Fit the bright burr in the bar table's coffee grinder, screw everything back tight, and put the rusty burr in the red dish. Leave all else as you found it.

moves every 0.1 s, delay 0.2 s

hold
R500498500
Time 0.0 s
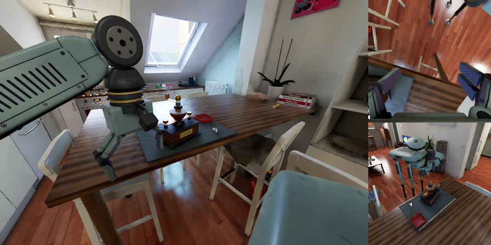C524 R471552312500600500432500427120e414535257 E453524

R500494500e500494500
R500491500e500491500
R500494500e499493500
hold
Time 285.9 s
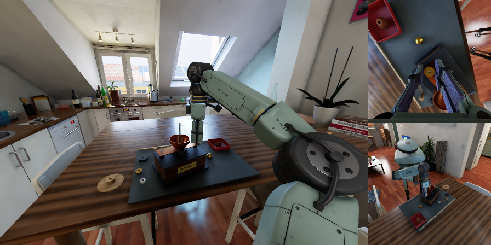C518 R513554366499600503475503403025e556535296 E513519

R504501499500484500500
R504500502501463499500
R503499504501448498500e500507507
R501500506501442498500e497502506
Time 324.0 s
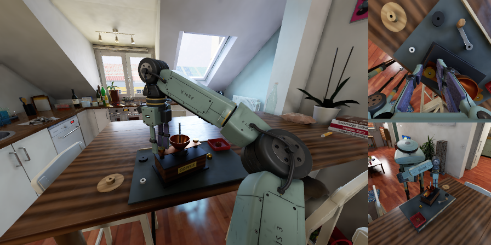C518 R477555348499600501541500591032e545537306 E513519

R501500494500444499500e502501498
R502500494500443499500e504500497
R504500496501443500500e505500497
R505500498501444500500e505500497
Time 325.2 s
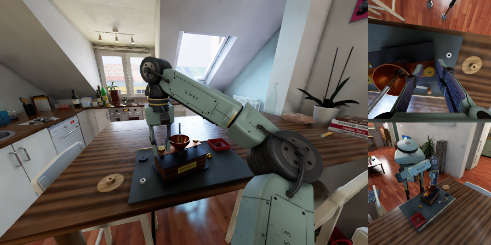C518 R480554346499600501409499458032e548537304 E513519

hold
hold
R500500500500510500487
R499500500499522500500
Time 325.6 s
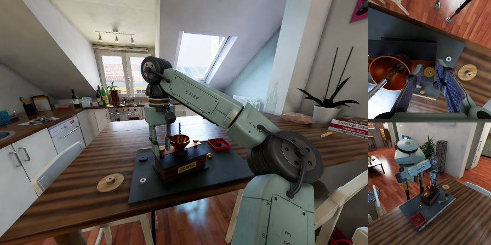C518 R480554346499600501416499445032e548537304 E513519

R498500500499537500500e499490492
R498500500499549501500e499494496
R497500500500555501500e499498500
R497500501500557501493e498500502
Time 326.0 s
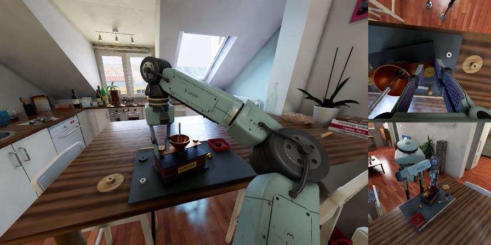C518 R479554346499600501403499474025e548535302 E513519

R497500501499557501504e498501502
R497501502499557501500e498501502
R498501502500557501500e499501502
R498501502500558501500e499501502
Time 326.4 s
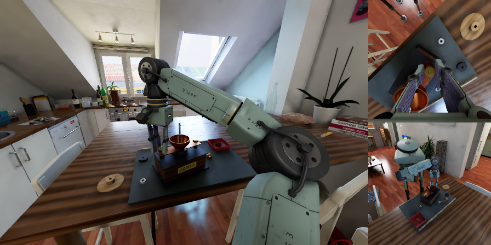C518 R478554346499600501415499553025e547534302 E513519

R499501503500556501500e499501501
R499501503500556501500e500501501
R500501503500557501500e500501501
R501501503500557501500e501501501
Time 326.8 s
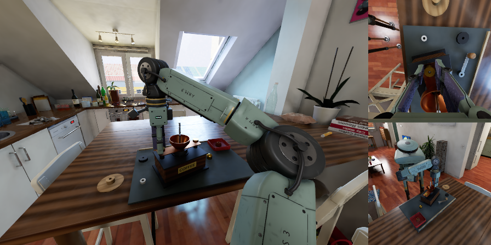C518 R478554347499600501482499598025e546534303 E513519

R501501503499557501500e501501500
R502501502499555501500e501501500
R501501501499544501500e502502500
R501501501499528501510e501502501
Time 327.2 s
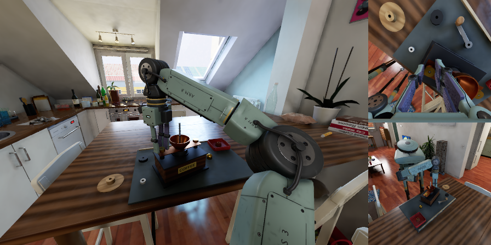C518 R478555348499600501561500579025e546534303 E513519

R500501500500505501507
R499501500500484501500
R497500500500464500500e498510510
R496500500500451500500e496506508
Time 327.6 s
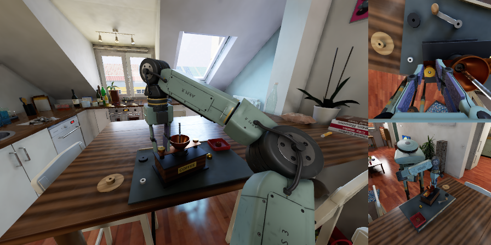C518 R478555348499600501588500548031e546535304 E513519

R495500498500446499500e497502503
R496499496501444499500e498500501
R497499495501443500500e500500500
R499500495500443500500e502500499
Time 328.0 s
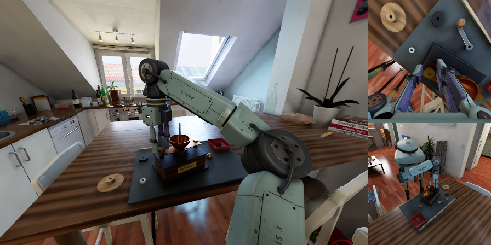C518 R477555348499600501541500591032e545537306 E513519

R501500494500444499500e503500498
R502500494501444499500e504500497
R504500495501442500500e505500496
R505500498500443500500e505500496
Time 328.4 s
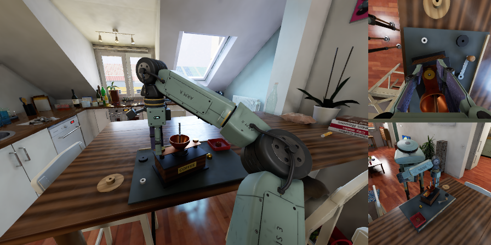C518 R476555346499600501461499592032e546537306 E513519

R506500499500443499500e504500497
R505500501501443499500e503500498
R504500502501443500500e503500498
R504500504500445500500e501499499
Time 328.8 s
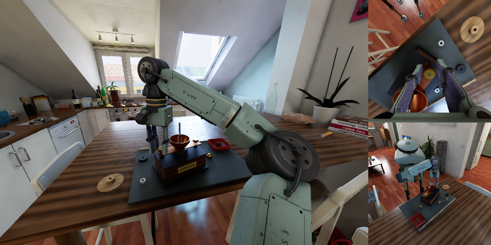C518 R478554344499600501405499532032e547537305 E513519

R503500503500458499500e500499500
R501500502501471499500e500500500
R500500500501484500500
R500500500
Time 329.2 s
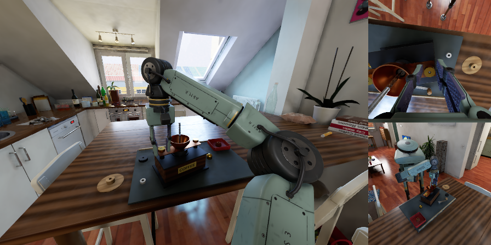C518 R480555346499600500409499458032e548537304 E513519

hold
hold
R500500500499510500487
R499500500499522500500
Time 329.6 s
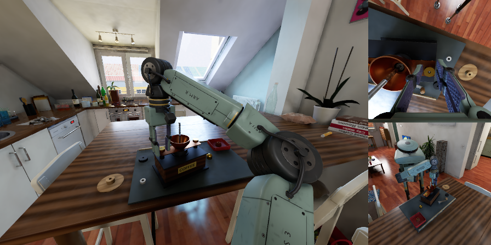C518 R480555346498600501416499446032e548538305 E513519

R498500499500537500500e500489490
R498500499500549500500e499493494
R497500499499555500500e498498499
R497500500499557501500e498500502
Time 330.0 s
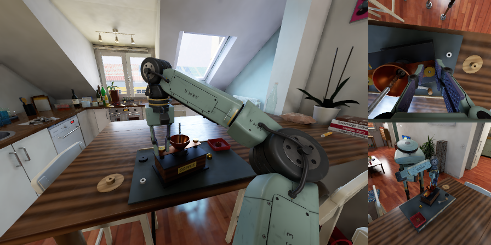C518 R480555346499600501404499474025e548535302 E513519

R497500501499558501494e498500502
R497500501499556501500e498501502
R498500502500556501500e498501502
R498500502500557501500e499501502
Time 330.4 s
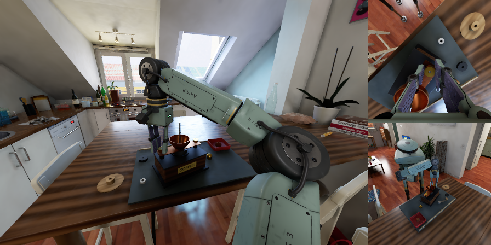C518 R478555346499600501416499554024e547534302 E513519

R499500502500556501500e499501502
R499500503500557501500e499500502
R500500503500557501500e499500501
R500500503500556501500e500500501
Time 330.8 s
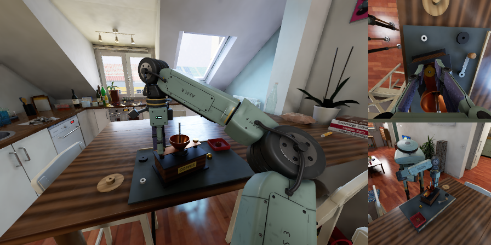C518 R478555347499600501482499598024e546534303 E513519

R501500503499556501500e500500500
R501500502499554501500e500500500
R501500502499543501500e500501500
R501500501500528500510e500502501
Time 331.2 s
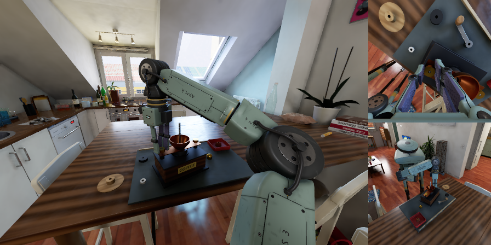C518 R478555348499600501562500579024e546534303 E513519

R500500501500505500508
R498500500500484500500
R497500500500464500500e498508509
R496500499500451500500e498505506
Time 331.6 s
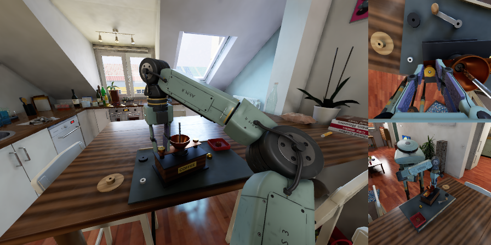C518 R478555348499600501588500548030e546535304 E513519

R496500498500445500500e498502503
R496500497500443500500e498500501
R497500495500444499500e500500500
R499500494501444499500e501500499
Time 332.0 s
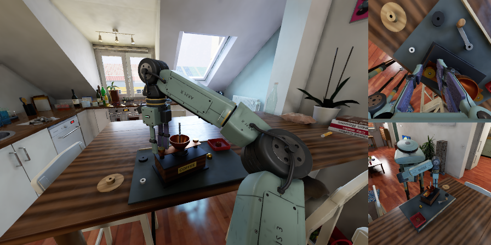C518 R477555348499600501541500591032e545537306 E513519

R501500494501443500500e503500498
R502500495500443500500e504500497
R504500496500443500500e504500498
R505500497501444499500e505500497
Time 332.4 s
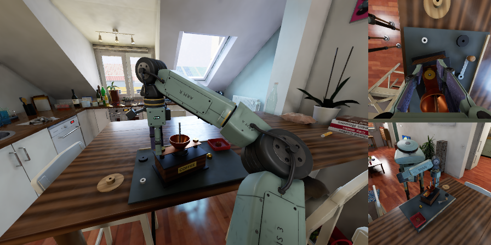C518 R476555346499600501460499592032e546537306 E513519

R506500499501443499500e504500497
R506500501500444500500e503499497
R504500503500444500500e502499498
R503499504501445499500e500499499
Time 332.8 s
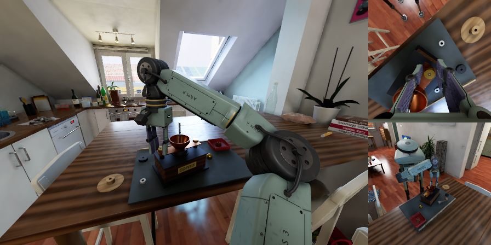C518 R478555344499600501405499531032e548537305 E513519

R502500503501456499500e500500500
R501500501500471500500e500500500
R501500500500485500500
R501500500500495500500
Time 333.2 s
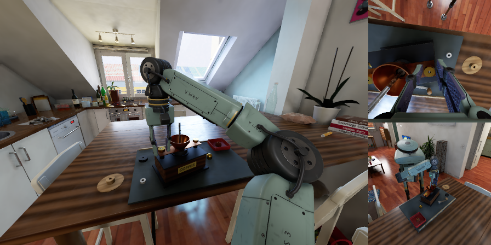C518 R480554346499600501409499458032e548537304 E513519

hold
hold
R499500500500510500487
R498500500500522500500
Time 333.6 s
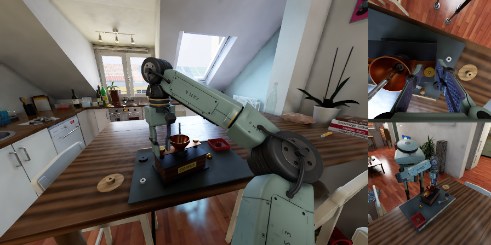C518 R480555346499600501416499446032e548537304 E513519

R498500500500537500500e499489491
R498500499500549501500e499494495
R497500499499555501500e498498500
R497500500499556501500e498500502
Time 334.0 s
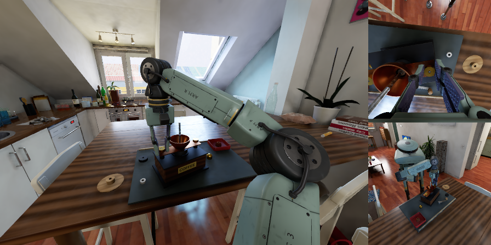C518 R479555346499600501404499473024e548535302 E513519

R497500501499558501495e498500502
R497500501499558501500e498501502
R497500502500557501500e498501502
R498500502500557501500e499502502
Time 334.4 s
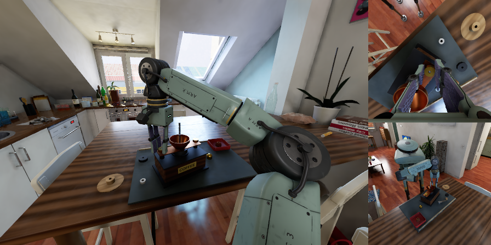C518 R478555346499600501415499552023e547534302 E513519

R498500502500558501500e500501502
R499500503500557502500e500501502
R499500503500556502500e500501501
R500501503500557501500e500501500
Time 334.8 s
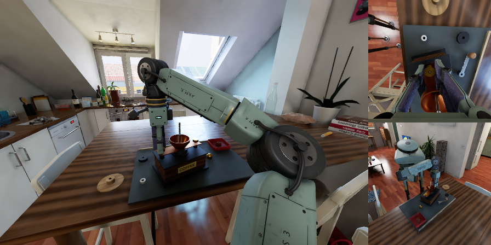C518 R478555347500600501482499598023e546534303 E513519

R500501503500556501500e500501500
R501501503499554501500e501501500
R501501502499542501500e501501500
R500501501500528501510e502502501
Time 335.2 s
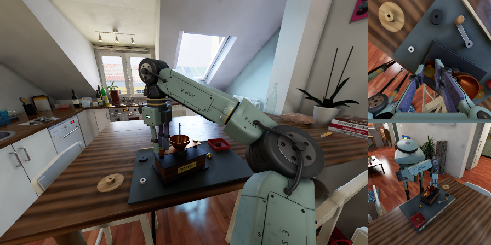C518 R478555348500600501562499579023e546534303 E513519

R499501501500506501509
R498501501500484501500
R497500500500464500500e498510510
R496499499501451500500e497506507
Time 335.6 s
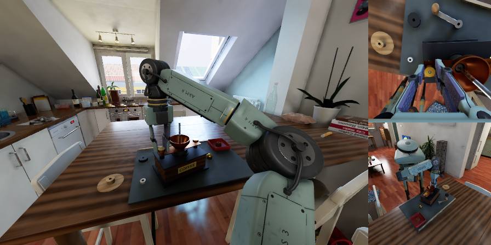C518 R478555348499600501588500548028e546535304 E513519

R496500498501445500500e498502503
R496500496501443499500e498500501
R497500495501443499500e500500500
R499500495500444499500e501500499
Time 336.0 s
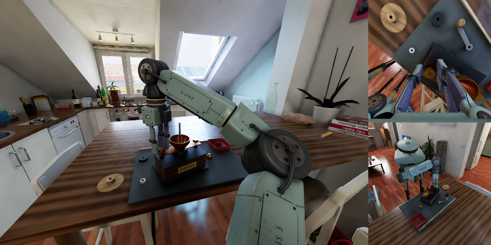C518 R477555348498600501541500591032e545538307 E513519

R501500494500444499500e503500498
R503500494500443499500e504500497
R504500496500443500500e505500497
R505500498500444500500e505500497
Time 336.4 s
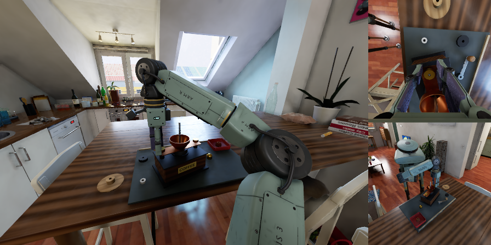C518 R476555346499600501460499592032e546537306 E513519

R506500499501442500500e504500497
R505500500501443499500e503500497
R504500503501444499500e501500499
R503499504501445499500e500499499
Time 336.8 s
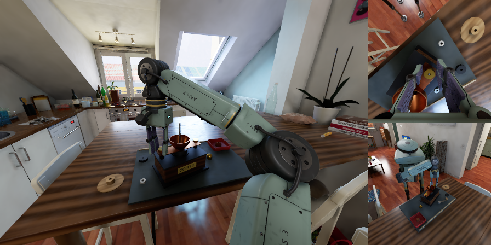C518 R478555344498600501405498531032e548538305 E513519

R503500503500456500500e501500499
R502500501500471500500e500500500
R501500501500485500500
hold
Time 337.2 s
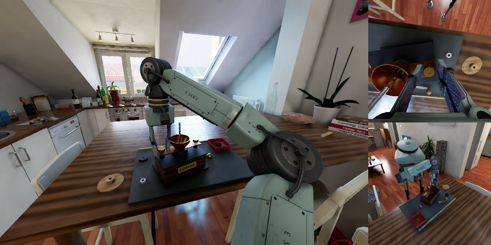C518 R480555346499600501410499457032e548537304 E513519

hold
hold
R499500499500510500487
R498500499500521500500
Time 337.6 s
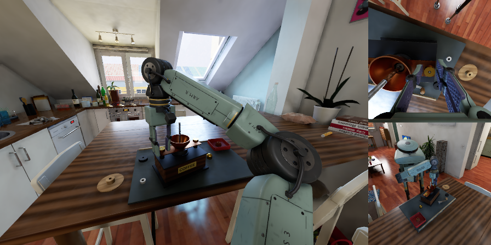C518 R480555346498600501416499446032e548538305 E513519

R498500499500536500500
R498500499500550500500e499491493
R497500499500556501500e498498500
R497500500499557501500e498501503
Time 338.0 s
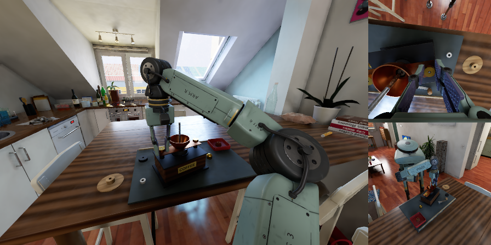C518 R479555346499600501404499473024e548534302 E513519

R497500501499557501495e498500503
R497500501500556501500e499501502
R497500502500557501500e498501502
R498500502500558501500e499501501
